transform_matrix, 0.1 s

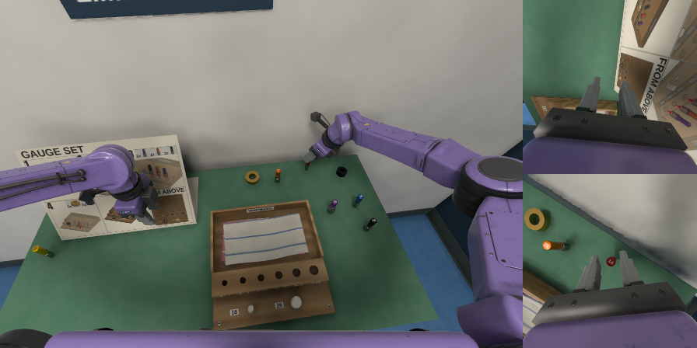R 664 -175 85, 27 32 -91, 76 -65 0, 36. L 400 300 147, 0 0 -100, 100 3 0, 36. Base. Head 0 54. Camera 123 0 711, 59 0 -81, 0 -100 0
right matrix: 0.590 0.760 0.273 0.664 0.688 -0.650 0.322 -0.175 0.423 -0.002 -0.906 0.085; gripper: 0.036
left matrix: -0.030 1.000 0.000 0.400 1.000 0.030 0.001 0.300 0.001 0.000 -1.000 0.147; gripper: 0.036
base: 0.000 0.000 0.000
head: 0.002 0.941

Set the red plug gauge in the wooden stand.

right matrix: 0.589 0.760 0.275 0.665 0.688 -0.650 0.323 -0.175 0.424 -0.001 -0.906 0.062
